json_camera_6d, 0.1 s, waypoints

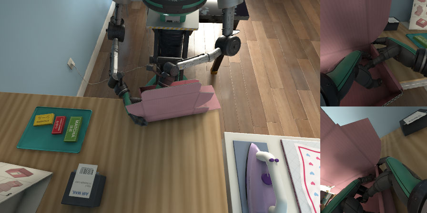R -56 25 770, 93 32 20, -21 88 -42, 96, tips 15 -14 122, 24 105 124, 6 107 125, -10 41 70, -21 39 59. L -70 -2 827, -59 41 69, -7 -88 47, 82, tips 18 -9 123, 15 -107 123, 3 -107 125, -10 -38 59, -21 -38 54. Base. Camera 1551, -2 -47 -88
{"right": {"position": [-0.056, 0.025, 0.770], "rotation": [0.312, -0.351, -0.883, -0.208, 0.881, -0.424], "gripper": 0.096, "thumb": [0.015, -0.014, 0.122], "index": [0.024, 0.105, 0.124], "middle": [0.006, 0.107, 0.125], "ring": [-0.010, 0.041, 0.070], "little": [-0.021, 0.039, 0.059]}, "left": {"position": [-0.070, -0.002, 0.827], "rotation": [-0.805, -0.229, -0.548, -0.069, -0.881, 0.469], "gripper": 0.082, "thumb": [0.018, -0.009, 0.123], "index": [0.015, -0.107, 0.123], "middle": [0.003, -0.107, 0.125], "ring": [-0.010, -0.038, 0.059], "little": [-0.021, -0.038, 0.054]}, "base": [0.000, 0.000, 0.000]}

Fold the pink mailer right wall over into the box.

{"right": {"position": [-0.053, 0.026, 0.773], "rotation": [0.301, -0.369, -0.879, -0.205, 0.875, -0.438], "gripper": 0.096, "thumb": [0.006, -0.012, 0.123], "index": [0.024, 0.106, 0.125], "middle": [0.006, 0.106, 0.126], "ring": [-0.010, 0.041, 0.068], "little": [-0.021, 0.038, 0.059]}, "left": {"position": [-0.070, -0.002, 0.827], "rotation": [-0.806, -0.238, -0.543, -0.050, -0.885, 0.463], "gripper": 0.082, "thumb": [0.016, -0.010, 0.123], "index": [0.016, -0.106, 0.123], "middle": [0.004, -0.107, 0.125], "ring": [-0.010, -0.037, 0.059], "little": [-0.020, -0.038, 0.054]}, "base": [0.000, 0.000, 0.000]}
